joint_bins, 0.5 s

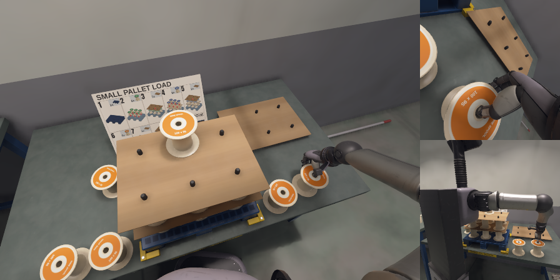R joints 93 67 50 85 -83 -32 -7, 474 -351 81, -25 -11 -96, 90 34 -27, 25, tips 12 9 105, 18 49 105, 4 44 105, -11 44 102. Torso joints 831. Base. Camera 122 2 753, 57 4 -82, 7 -100 0

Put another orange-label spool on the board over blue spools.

131 130 128 130 127 125 129 11 129 142 126 127 120 126 128 125 127 129 125 127 128 128 128 128
